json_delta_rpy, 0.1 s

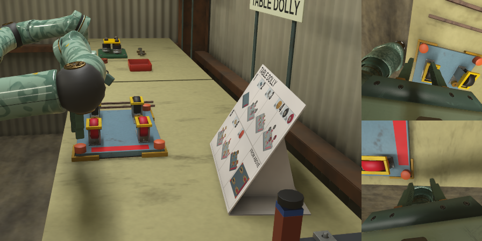R 397 6 101, 0 1 -100, 25 -97 -1, 42. L 397 390 115, 0 0 -100, 100 0 0, 42. Base. Camera 462 -1062 495, 18 93 -33, 98 -18 2

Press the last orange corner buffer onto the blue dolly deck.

{"right": {"position": {"x": -0.9, "y": -21.4, "z": 9.9}}, "left": {"position": {"x": -1.4, "y": -9.8, "z": 13.1}}}
